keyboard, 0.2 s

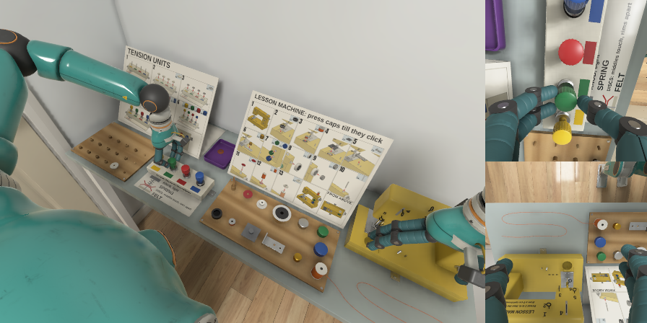R 339 411 142, 0 100 0, -90 0 44, 126, tips 0 -75 146, 12 74 147, -12 74 147. L -203 583 503, 0 100 0, -45 0 -89, 23, tips 0 22 145, 12 -18 147, -12 -19 146. Base. Camera 656, 4 75 66, 100 -6 0

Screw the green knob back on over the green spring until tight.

L> q23 z2 thumb 0 1 1 index 0 -3 0 middle 0 -1 0
